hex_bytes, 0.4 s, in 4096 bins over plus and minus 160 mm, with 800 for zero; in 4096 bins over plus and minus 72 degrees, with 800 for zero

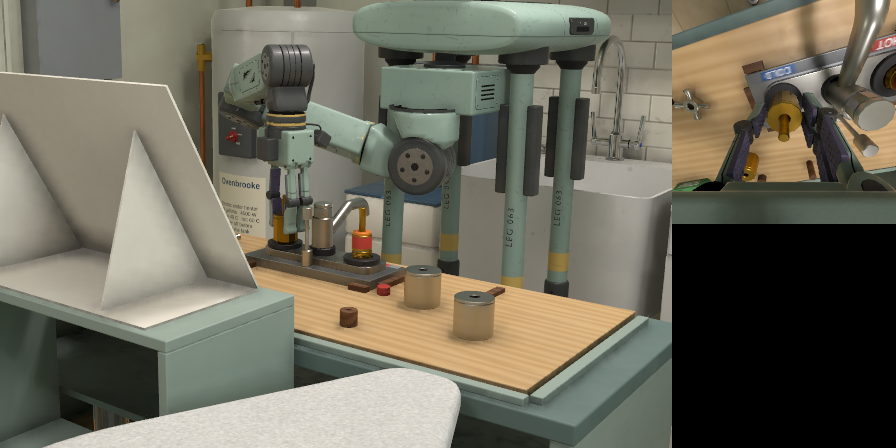R -77 326 1488, 0 100 0, 63 0 -78, 45. Camera 412, 0 22 98, 100 -2 0

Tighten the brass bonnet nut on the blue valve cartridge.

800800800800800800C1C
